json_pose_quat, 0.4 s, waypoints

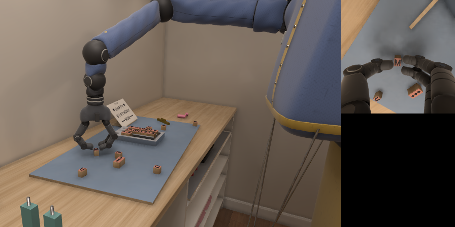R 782 31 37, 1 1 -100, -82 -58 -1, 18, tips 0 -22 158, 15 19 160, -15 18 160. Base. Camera 328 868 455, 19 -94 -28, -98 -21 5
{"arm": {"position": [0.782, 0.031, 0.037], "rotation": [0.004, -0.888, 0.460, -0.002], "gripper": 0.018, "thumb": [0.000, -0.022, 0.158], "index": [0.015, 0.019, 0.160], "middle": [-0.015, 0.018, 0.160]}, "base": [0.000, 0.000, 0.000]}

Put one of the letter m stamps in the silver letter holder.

{"arm": {"position": [0.781, 0.031, 0.033], "rotation": [0.003, -0.888, 0.461, 0.000], "thumb": [0.000, -0.021, 0.158], "index": [0.015, 0.020, 0.160], "middle": [-0.015, 0.019, 0.160]}}
